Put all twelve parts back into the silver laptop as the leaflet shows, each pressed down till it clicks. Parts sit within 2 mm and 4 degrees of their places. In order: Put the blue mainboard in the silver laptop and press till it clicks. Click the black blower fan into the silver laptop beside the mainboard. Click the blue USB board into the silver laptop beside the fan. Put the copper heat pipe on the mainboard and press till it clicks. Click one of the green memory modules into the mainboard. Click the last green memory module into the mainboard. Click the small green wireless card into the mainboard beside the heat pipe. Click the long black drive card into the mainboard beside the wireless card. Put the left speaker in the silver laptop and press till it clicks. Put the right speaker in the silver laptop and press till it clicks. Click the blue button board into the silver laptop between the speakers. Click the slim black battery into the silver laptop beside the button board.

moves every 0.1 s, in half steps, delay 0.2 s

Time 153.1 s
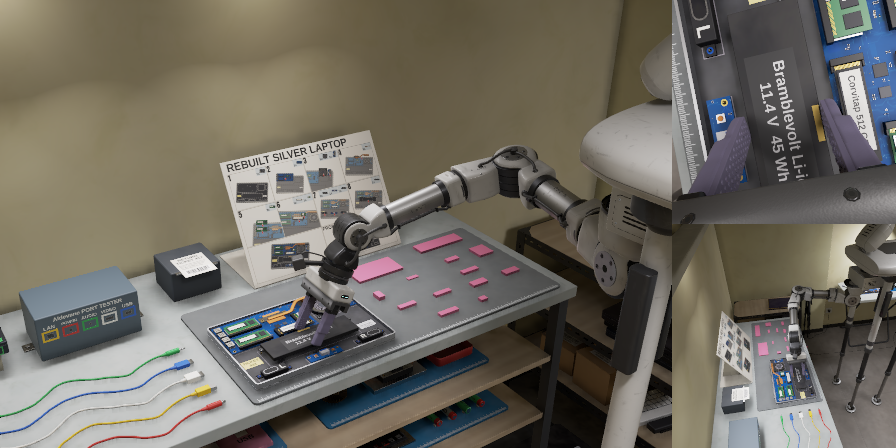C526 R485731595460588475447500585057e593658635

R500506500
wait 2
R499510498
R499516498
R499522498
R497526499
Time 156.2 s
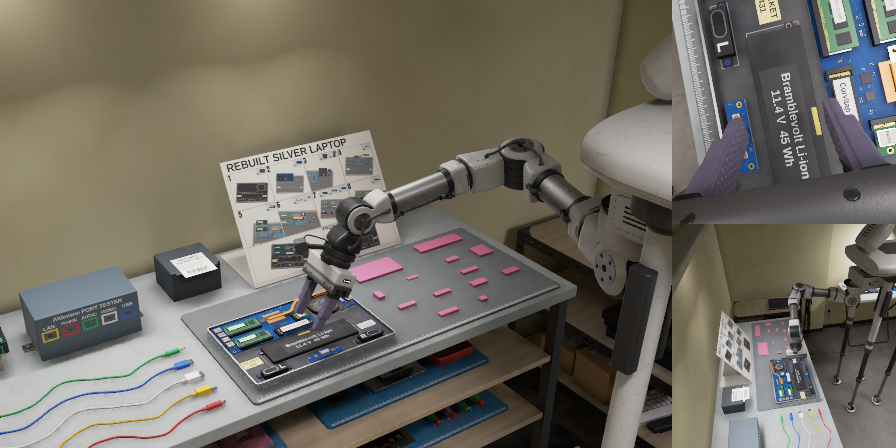C526 R486719594458587474447499585061e595654635

R525404488495498509540
R539422484495498509536
R551442481493500510500
R551470481493500508500
R541494484494500505500
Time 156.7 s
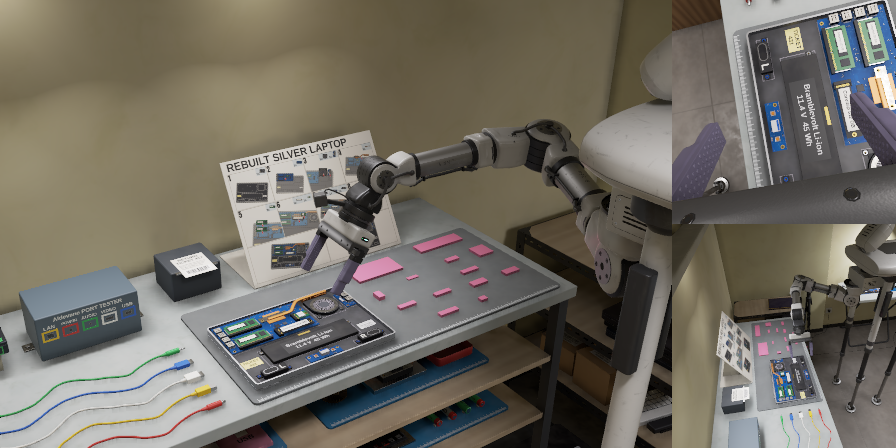C526 R493695591451581469446499584101e607645637

R524504489497500503500
hold
hold
hold
hold
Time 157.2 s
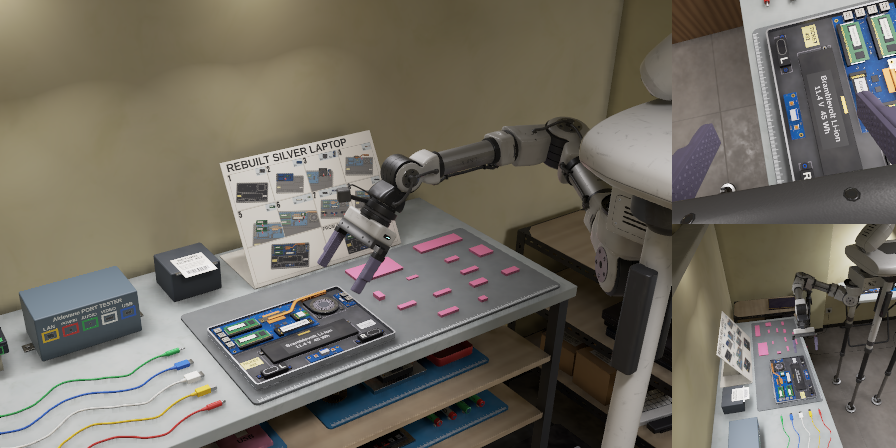C526 R501692588447578467447499585110e617644638

hold
hold
hold
hold
hold
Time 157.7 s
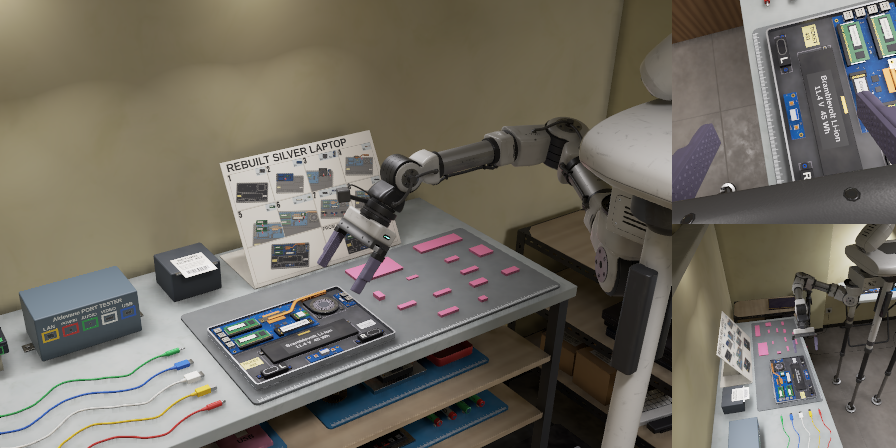C526 R501693588448579467447500585110e617644638

hold
hold
hold
hold
hold
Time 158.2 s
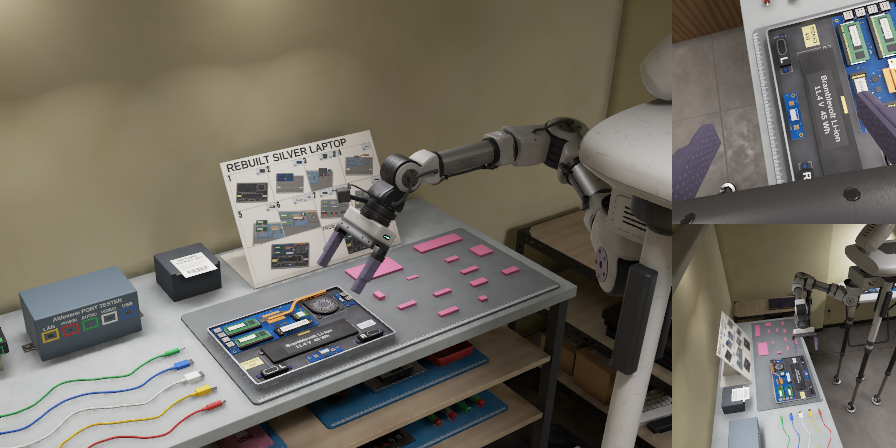C526 R501693588448579467447500585110e617644638

done
